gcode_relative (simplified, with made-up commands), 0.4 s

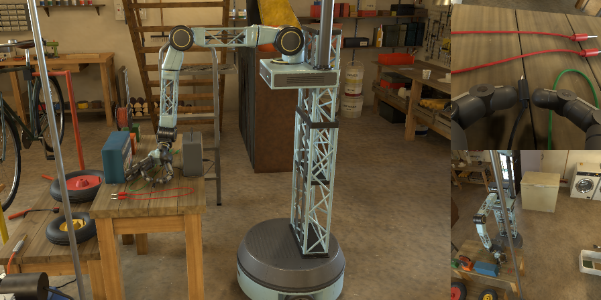R 711 276 22, 21 80 -56, 98 -16 14, 15, tips 0 -22 157, 30 123 159, 0 17 159, -30 123 158. Base. Camera 488 2017 833, -6 -93 -36, -100 7 -2

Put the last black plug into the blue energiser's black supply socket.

G91 G1 X0.1 Y0.4 Z-7.7 A0.0 B0.0 C0.0 S19.1
M100 (index) 0.0 0.1 0.0
